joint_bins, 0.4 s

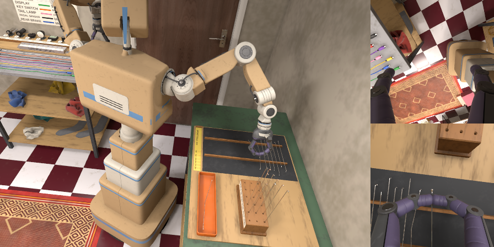R joints 124 30 115 105 20 21 9, 113 -672 116, -30 -20 -93, -48 88 -3, 0, tips 0 -6 129, 0 5 130. L joints -24 133 19 101 -69 35 -146, 348 468 244, 0 0 -100, -1 -100 0, 126, tips 0 75 146, 0 -74 147. Torso joints 542. Base. Camera -798 -649 1030, 68 28 -68, 46 -88 9

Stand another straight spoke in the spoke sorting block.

95 75 116 159 97 129 126 0 128 128 128 128 128 128 128 128 128 128 128 128 128 255 128 128 128 128 128 128 128 128 128 128
